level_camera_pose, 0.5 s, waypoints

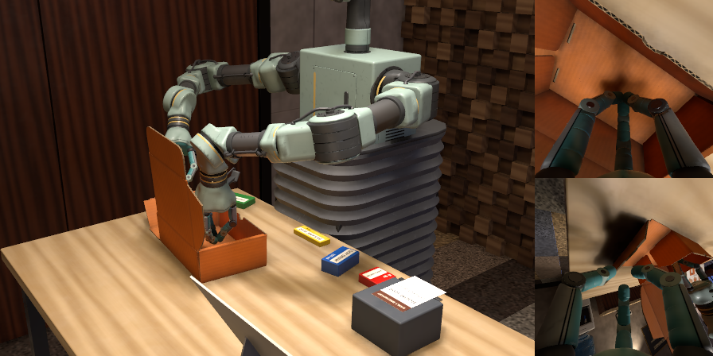R -251 567 1549, -1 76 -65, 45 -57 -69, 26, tips 0 -22 147, 18 10 147, -18 10 147. L -124 610 1300, -2 98 20, 100 1 4, 0, tips 0 6 147, 7 -4 147, -6 -4 148. Base. Camera 657, 0 34 94, 100 1 0
R437642637499576435545443431026t500500500i500500500m500500500 L469653575498598520600501504000t500500500i500500500m500500500 B500500500

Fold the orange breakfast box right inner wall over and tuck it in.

R437642638499575434540440431027i501500500m499500500 L469652576498598522600501506000t500496498i495502497m506503497
